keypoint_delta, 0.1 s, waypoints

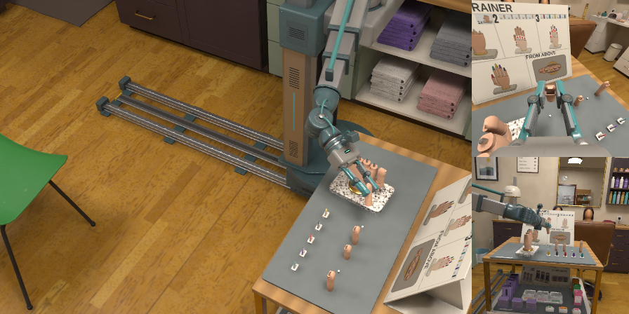R 271 1208 943, 52 32 -79, -82 -10 -57, 17. Base. Camera 2165, -5 75 66, 100 7 0

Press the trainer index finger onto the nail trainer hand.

R517492521455477463478482489 B500500500
